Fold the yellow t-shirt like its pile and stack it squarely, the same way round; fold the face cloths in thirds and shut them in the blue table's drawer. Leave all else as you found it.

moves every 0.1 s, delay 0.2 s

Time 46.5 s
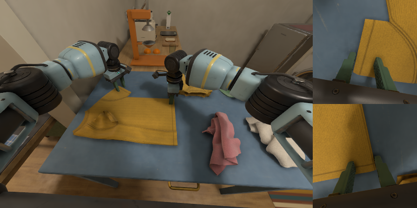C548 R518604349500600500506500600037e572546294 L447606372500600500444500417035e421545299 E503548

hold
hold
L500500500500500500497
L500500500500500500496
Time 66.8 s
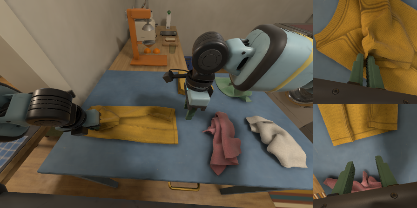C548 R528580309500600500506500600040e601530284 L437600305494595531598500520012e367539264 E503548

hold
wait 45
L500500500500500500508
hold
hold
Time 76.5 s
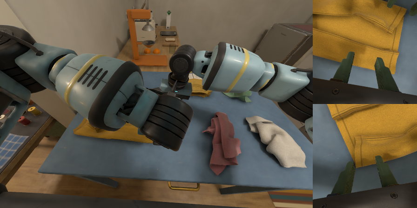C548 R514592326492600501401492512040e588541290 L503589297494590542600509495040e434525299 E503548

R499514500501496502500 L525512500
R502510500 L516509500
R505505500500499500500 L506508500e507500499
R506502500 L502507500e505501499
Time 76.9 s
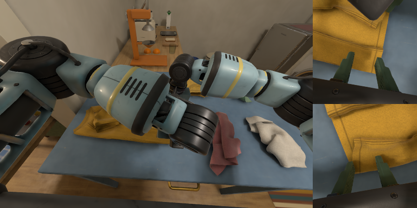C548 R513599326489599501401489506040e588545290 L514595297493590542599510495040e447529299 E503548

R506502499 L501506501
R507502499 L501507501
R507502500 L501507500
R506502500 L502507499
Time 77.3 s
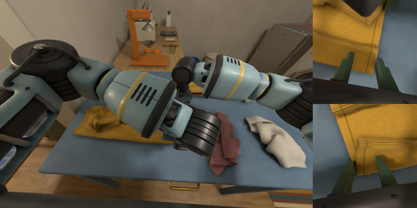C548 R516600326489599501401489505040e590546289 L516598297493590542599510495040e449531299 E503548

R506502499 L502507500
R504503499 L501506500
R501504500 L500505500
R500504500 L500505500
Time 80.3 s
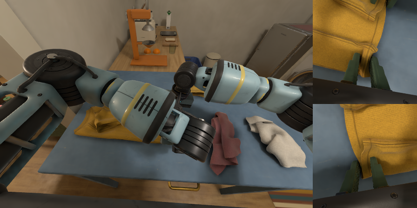C548 R518604326489599501401489505016e592548288 L516605297493590543599511495016e449535299 E503548

hold
R499502501500500500497 L498501500499500500495
R498502501
R498502500 L498502501
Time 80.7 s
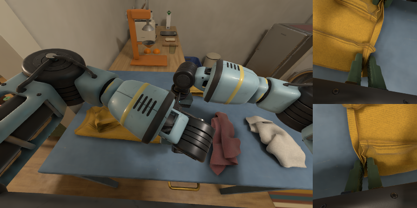C548 R517604326489599501401489505007e591548289 L515604297493590543599511495008e449535299 E503548

L498502501500500500500
R498502500 L498502500
hold
R499501501
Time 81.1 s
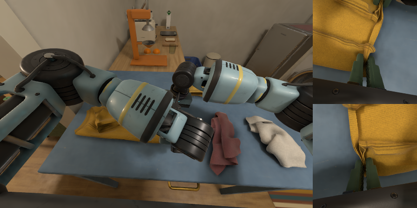C548 R516604326489599501401489505007e591548289 L515604297493590543599510494008e448535300 E503548

L498501500
hold
hold
hold
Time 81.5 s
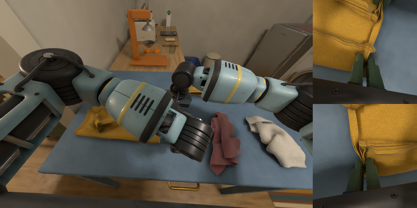C548 R516604326489599501401489505007e590548289 L514604297493590543599511494008e448534300 E503548

hold
Le497510501
Le497519501
R500501500 L500502501e497520501
R502497500 L502498500500500501500e502511500
R505492500500500502500 L505493500500500502500
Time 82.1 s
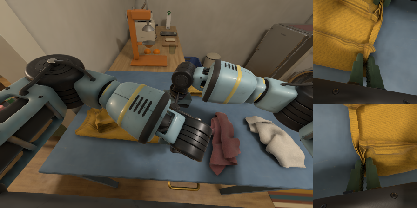C548 R516605327489599501401489505007e590548289 L514605297493590543599511494008e447539300 E503548

R506490501 L507491500500500502500
R508490500500500502495e509493497 L508491499500500502500
R511491499500500502500e513493495 L511492499500500502500
R517494499 L516494499
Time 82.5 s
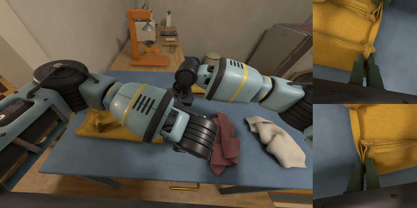C548 R517602326488599501401487505006e592547288 L516602297491590543599513494007e449540300 E503548

R519495499500500501500 L519495499500500501500
R519495499500500502500 L519495499
R518495499 L519495499501500501500
R518495499500500501500 L519495499
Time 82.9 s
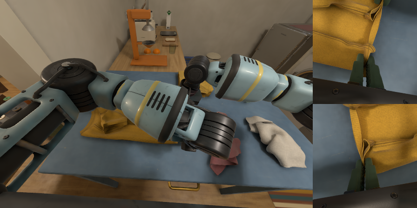C548 R524598326485599501401485505004e599545285 L523599296489590543599515495007e456539298 E503548

R519495499 L518494499500500501500
R517494499500500501500 L516493499
R506487500500500499500 L506487499e503488498
R494480500500500497500 L494480500500501498500e490479502
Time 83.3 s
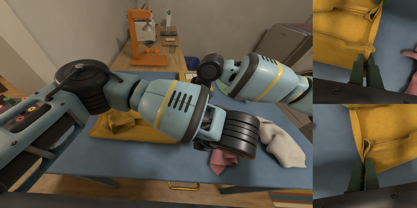C548 R532596326483599501402483505004e606545282 L531597296487589543598517495007e464538296 E503548

R487477501500500497500 L488477501500500496500e484474503
R487477501499500497500 L487477500500500496500e484479503
R487477501500500498500 L487478500e483483502
R485479501500500498500 L485479501499500498500e482480501
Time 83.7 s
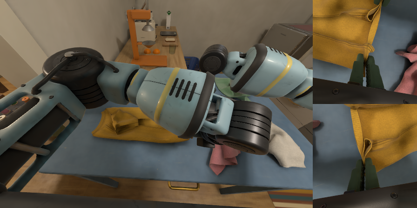C548 R532589326486599501401486505004e604541283 L530590296490590543599514494007e462531296 E503548

R484479501500500498500 L485478501e482475499
R483479501500500498500 L484479500500500498500e481479499
R482480502500500498500 L482481500500500498500
R481483502500500498500 L480484501
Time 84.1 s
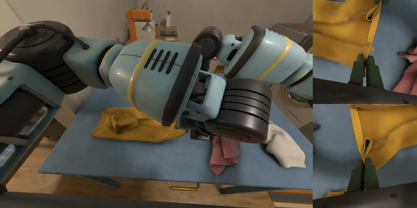C548 R525579326489599501401489505004e597535286 L524579296493590543599511494007e454521296 E503548

R480485501500500498500 L480484502500500498500
R479485501 L480485501
R477486502500500498500 L477486500499500498500
R475488502500500498500e472487505 L474488501499500498500
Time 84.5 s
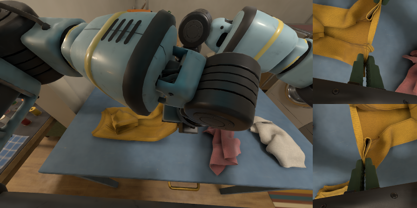C548 R517571326493600500400493505004e588530289 L515572297496590543600507494007e444517297 E503548

R473489502500500498500e471488504 L473489502500500498500
R473490502500500498500e470490503 L474490501500500498500
R472493502500500498500 L473493501
R471496502500500498500 L471497501500499498500
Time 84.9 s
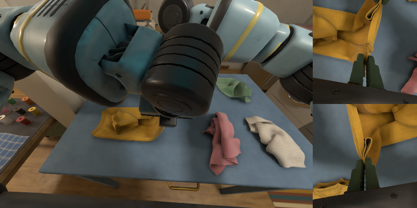C548 R506566327495600500400495505004e576526291 L505566298499590543600504494007e431515296 E503548

R471497502501500498500 L470498501
R473498502501500498500 L472498501499500498500
R483499501 L484499501e478499494
L495500500e494497497
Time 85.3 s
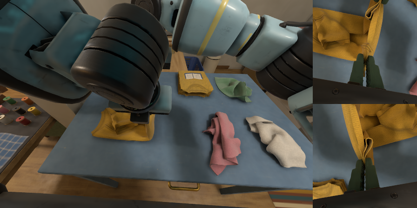C548 R495563328498600500400498505004e562523292 L494563298501590543600501495007e416516294 E503548

hold
hold
hold
hold
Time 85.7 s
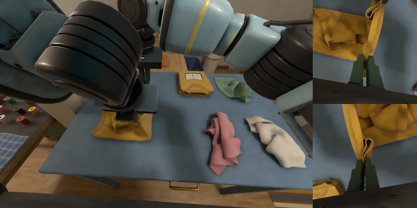C548 R489563328500600501400500505004e556523292 L487563298502591542600500494007e411516293 E503548

hold
hold
hold
hold
R501499501 L501500500 B500500501
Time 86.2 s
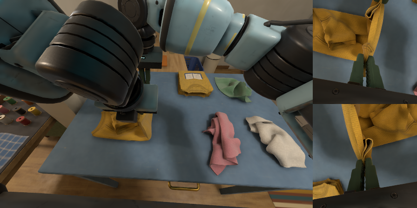C548 R489563328500600500400500505004e557523292 L488563298502591542600500495007e411516293 E503548

R503499501500501499500 L502500500500501500500 B500500503
R505500500 L504500501 B500500505
R506501500500501500500 L505500501500501500500 B500500506
R508500501500502500500 L506500500500502500500 B500500508
R509500501500502500500 L507500500500502500500 B500500510
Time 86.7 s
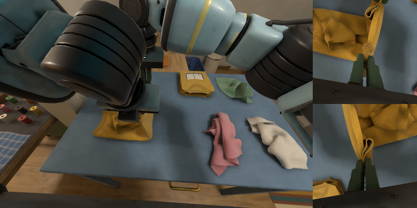C548 R490563328500600501400500506004e558522292 L489563299503591542600500493007e412516293 E503548

R510500500500502500500 L508499501500502500500 B500500511
R512500500500503500500 L509500501500503500500 B500500512
R514500500500503500500e514497499 L511500500500503500500 B500500514
R515500500500503500500 L511500500500503500500 B500500516
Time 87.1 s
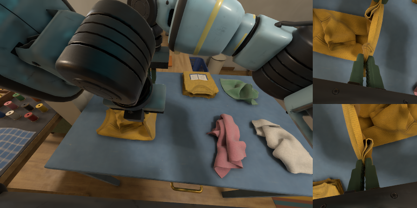C548 R495563328500600501400500510004e562523292 L492563299504591542600500490007e415516294 E503548

R516499500500503500500 L512500500500503500500 B500500518
R517500500500504500500 L513500500500504500500 B500500519
R518501499500504500500 L514500500500504500500 B500500519
R519500499500504500500 L515500500500504500500 B500500520
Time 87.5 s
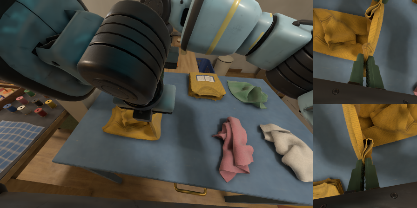C548 R501563328500600501401500515004e569522291 L497563299506591542599500485007e419516295 E503548

R520500499500504500500 L516500499500504500500 B500500521
R521500498499504500500 L516499499500505499500 B500500522
R522500498499505499500e518498496 L517500499500505499500 B500500523
R522500498500505499500e519498495 L517500499500504500500 B500500523
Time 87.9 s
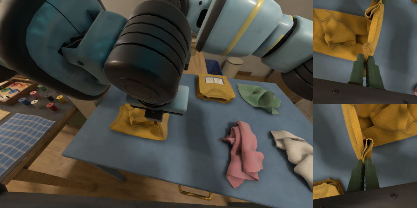C548 R510563328500600500402500521004e577523290 L504563299509591542598500479007e425517297 E503548

R521500497500505500500e521500494 L517500498500505500500 B500500524
R522500496500505500500e521502494 L517500497500505500500 B500500524
R522499496500504500500e521500493 L517500497500505500500 B500500524
R522500496500505500500 L517500497500505500500 B500500524
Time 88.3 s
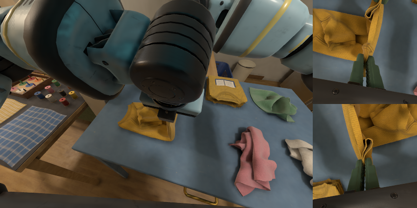C548 R520563327500600500404500529004e586523288 L512563298512591541596500472007e431517297 E503548

R521500495500505500500 L516500497500505500500 B500500524
R521501495500504499500 L516500497500504500500 B500500523
R521500495500504499500 L516500497500504500500 B500500522
R520500495500505500500 L516500496500505500500 B500500522
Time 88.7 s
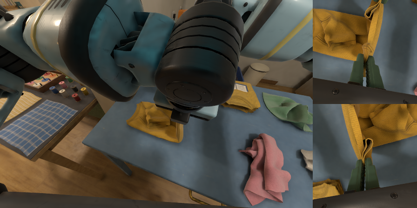C548 R529563325500600500406500535004e595524285 L519563297515591540594500465007e437517298 E503548

R519500494500505500500 L515500496500505500500e512497498 B500500522
R518500494500504500500 L515500496500504500500 B500500521
R517499494500504500500e516498490 L514500496500504500500 B500500520
R517499494500503500500 L513499496500504500500 B500500519
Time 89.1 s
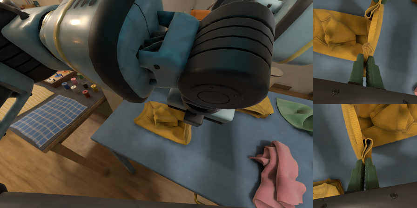C548 R538563322500600500409500542004e602525281 L526563295517590539591500458007e443516297 E503548

R516500495500503500500 L512500496499503500500 B500500518
R514501495499503500500 L511500496499503500500 B500500516
R513500495499503500500 L510500496500503500500 B500500515
R511500495500503500500 L509500496500503500500 B500500514
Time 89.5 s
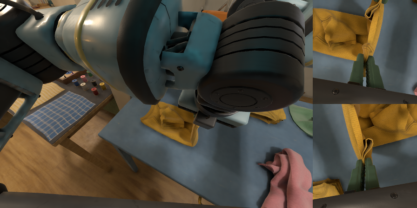C548 R545563320500600500411500546004e609525278 L532563293519591537589500454007e447516296 E503548

R510500496500503500500 L508500497500502499500 B500500512
R509500497 L507500498500502499500 B500500510
R508500497500501500500 L506500498500502500500 B500500509
R506500497500502499500 L504500498 B500500507
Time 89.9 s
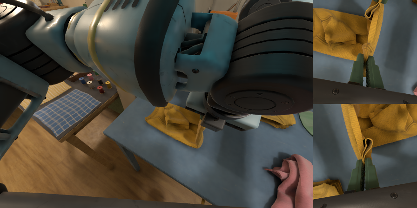C548 R550563318500600500413500550004e613526275 L536563292521591537587500450007e450517296 E503548

R504500498 L503500498500501500500 B500500505
R503500499 L502500499 B500500504
hold
hold
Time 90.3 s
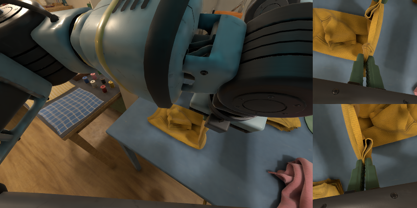C548 R552563317500600500414500552004e615526274 L537563291522591536586500449007e452517296 E503548

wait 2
R499500501 L498500501
R492501505499500498500 L491501505499500499500
R484502510498501497500 L484502510498501497500
R479503513498501497500 L479503512498501496500
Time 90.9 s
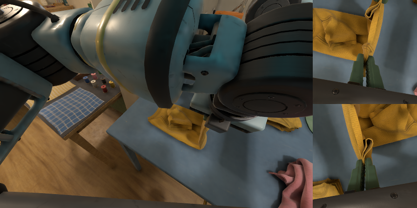C548 R553563317500600500414500552004e615526274 L537563291522591536586500449007e452517296 E503548

R480503513498500496500e476492514 L479503512498501496500
R482504511498500496500e475486512 L481505511497501496500
R482506511498500497500e476490511 L482507511497500497500
R481508512499500497500 L481508511498500497500
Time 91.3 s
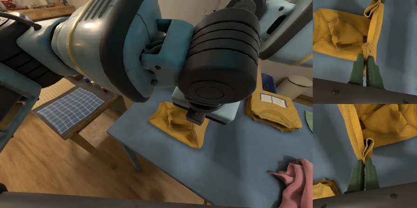C548 R545564322506600496415507552004e605524280 L529565296527590533585494448007e440521298 E503548

R482509512499500496500 L482508511498500496500
R483510510498500496500 L483509510497500496500
R484511509498500497500 L484511509497500497500
R485511509498500497500 L484512509498500497500
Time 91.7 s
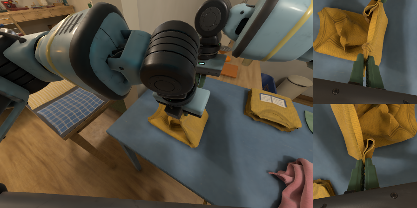C548 R537567327511599494415513552004e594522286 L521568301532590530584487448007e428527299 E503548

R486512509498500496500 L485512509498500497500
R487513509498500496500 L486513508498500497500
R488514508499500497500 L488514507498500497500e480511496
R488514507499500497500 L488514507498500497500
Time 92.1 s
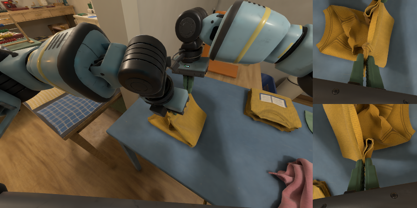C548 R530572331516598490416519551004e583524290 L514573305537589527584481448007e417533298 E503548

R488514507498500497500 L488513506498500497500
R490515506498500497500 L489515506498500497500
R491515506499500497500 L491515506498500497500
R492515505499500497500 L492515505498500497500
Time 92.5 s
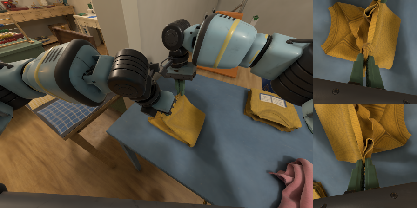C548 R524579334521597487417524551004e573528292 L509579308541588524582476449007e409539296 E503548

R492516505498500497500 L492516505498500497500
R491521505498500496500 L491521505498500496500
R491526505498500495500e473512502 L490525505498500496500
R492527505497500495500 L491526505497500496500e484517491
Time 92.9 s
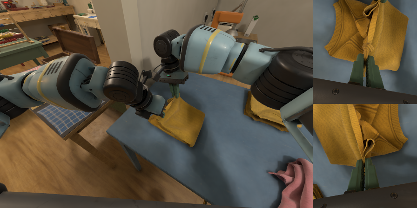C548 R520586336525596484419529550004e565532294 L505586311545587522581470450007e403545294 E503548

R494524504498500496500 L494524504497500496500e487515492
R497514502 L497515502e494508496
hold
R500499500500500500500
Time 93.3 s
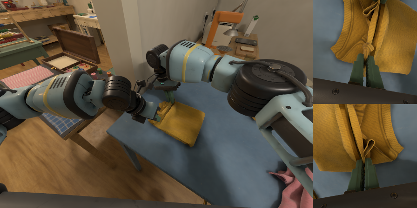C548 R517595338531593481421536549004e554538294 L502596313550585518579464451007e397553290 E503548

hold
L500500500500500499500
hold
hold
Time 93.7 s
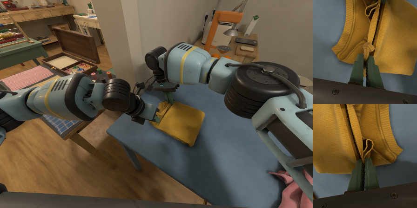C548 R517597338532593481421537549004e553539294 L501598313551584518579463451007e397553290 E503548

R498501501500500501510 L498500501501500502504
R496501503501500503517 L496500502502500503515
R495501503502500504500 L495500502502500504500
R496500503503500504511 L495501503502500504510
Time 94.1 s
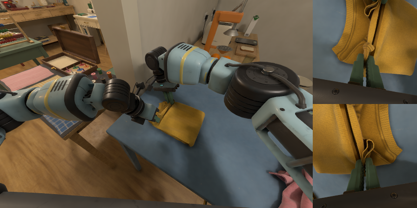C548 R516598338531593481421537549013e553539294 L501598313550584519579464451008e397553290 E503548

R496500503503500503500 L496501503502500503500
R496500503502500503510 L495501503502500503511
R495501503502500504500 L495500503502500504500
R495501503502500504511 L495500503502499504511
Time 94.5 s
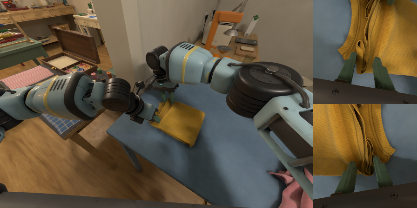C548 R514598340526595484419530550032e554539294 L499599314546586521581469450031e397552290 E503548

R496500503502500503500 L496500503502499504500
R496500503502500503510 L495500503502500504510
R495501503503500504500 L495500503503500503500
R495501502502500504500 L495501503502500503500
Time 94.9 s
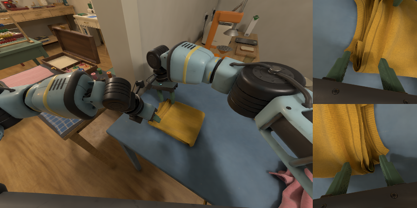C548 R512598341521597487418525551053e556539294 L497599315541588524583476449054e398550291 E503548

R497503501501500502500 L497503502501500502500
R499505501 L499505501
R500506501 L500506500
R500506500 L500505500
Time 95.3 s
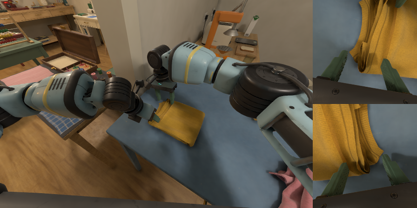C548 R510598342516598490417519552063e557539294 L495599317537589527584481449064e398549291 E503548

R500507500 L500505500
R500506500 L500505500
R500505500 L500505500
R500505500 L500504500
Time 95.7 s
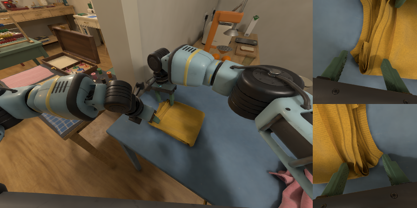C548 R510601342516598490417519552063e557541294 L495602317537589527584481449064e398551291 E503548

R500505500 L500503500
R500504500 L500503500
R500504500
hold
